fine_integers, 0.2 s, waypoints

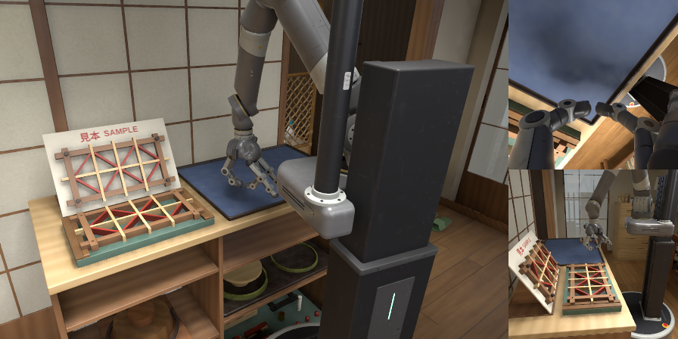R 375 179 878, -2 -1 -100, -74 -67 2, 6, tips 0 -16 158, 30 125 156, 0 14 160, -30 125 157. Base. Camera -650 575 1432, 84 -36 -41, -38 -93 3
37513,17937,87750,28583,-12609,-204,575,0,-1552,15827,3034,12507,15644,0,1353,16002,-3034,12475,15667,0,0,0

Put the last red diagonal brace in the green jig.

38056,11949,87740,27751,-14174,-248,597,0,-1558,15741,3034,12428,15635,0,1347,16054,-3034,12490,15641,12,0,1
